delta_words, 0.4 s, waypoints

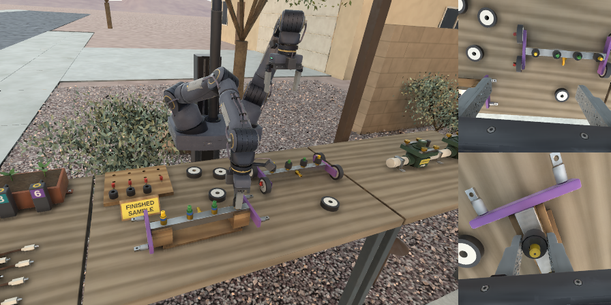R 63 541 676, 0 100 0, 9 0 -100, 31. L 209 234 964, 0 100 0, 94 0 35, 110. Base. Camera 641, 3 47 88, 100 -6 0

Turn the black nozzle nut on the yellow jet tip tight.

R left 1 down 1 near 1 tipaway 0 open 15 L right 0 tipaway 0 B500500500
